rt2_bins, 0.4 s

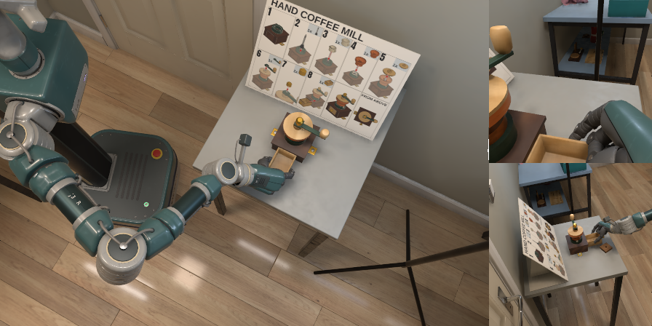R 638 -52 51, 24 58 -78, 93 -37 1, 34, tips 15 14 124, 14 81 125, 6 45 63, -10 43 56, -22 42 51. Base. Camera 612 -425 1283, -6 28 -96, 99 14 -2

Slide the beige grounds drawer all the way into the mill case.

0 127 126 128 129 129 126 205 128 128 128 128 128 128 128 128 128 128 128 128 128 128 128 128 128 128
